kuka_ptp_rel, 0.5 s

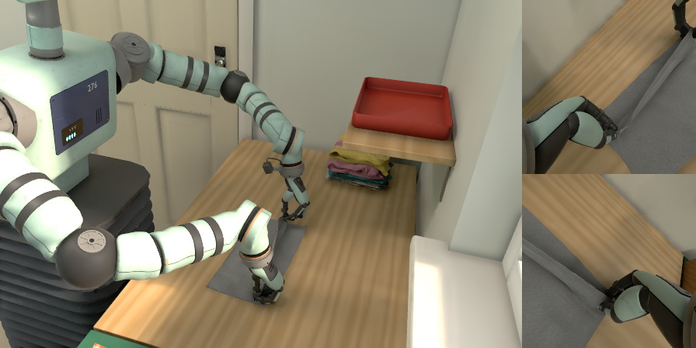R joints 67 33 -66 77 84 -88 89, 534 -79 19, -43 10 -90, 90 -6 -43, 0, tips 14 39 102, 19 47 105, 3 46 103. L joints 61 49 -60 87 90 -82 68, 527 175 44, -42 -8 -90, -90 13 41, 0, tips 9 -38 102, 15 -46 105, 3 -47 105. Torso joints 230. Base. Camera 727 -720 723, -25 82 -52, 95 30 2

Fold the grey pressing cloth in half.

R: PTP_REL {A1 -0.20, A2 -0.22, A3 -0.04, A4 -0.50, A5 -0.32, A6 0.42, A7 -0.43}
L: PTP_REL {A1 -1.22, A2 -1.66, A3 -0.55, A4 -2.52, A5 -1.16, A6 1.38, A7 -1.59}
